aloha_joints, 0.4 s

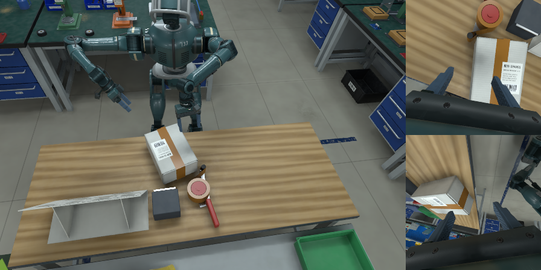R joints 126 77 -122 115 -58 59 104, 424 -243 190, 21 58 -78, -92 -14 -36, 80. L joints 119 9 -119 67 -73 73 67, 606 66 221, 33 9 -94, 25 -97 0, 80. Torso joints 335. Base. Camera 1389 11 1167, -61 9 -79, 9 99 5
[2.073, 0.150, -2.082, 1.167, -1.266, 1.272, 1.166, 0.73, 2.198, 1.340, -2.129, 2.015, -1.010, 1.021, 1.823, 0.73, 0.335, 0.000, 0.000, 0.000]

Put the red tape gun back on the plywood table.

done
